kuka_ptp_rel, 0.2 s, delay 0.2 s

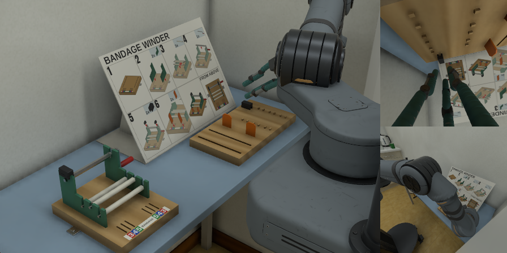R joints 33 38 74 73 -87 -56 30, 562 -500 89, 76 1 -64, -34 86 -38, 30. Torso joints 771. Base. Camera -183 723 766, 54 -68 -49, -78 -62 0

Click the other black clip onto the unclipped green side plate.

PTP_REL {A1 0.66, A2 -1.28, A3 2.43, A4 -2.27, A5 0.46, A6 0.42, A7 -0.24}
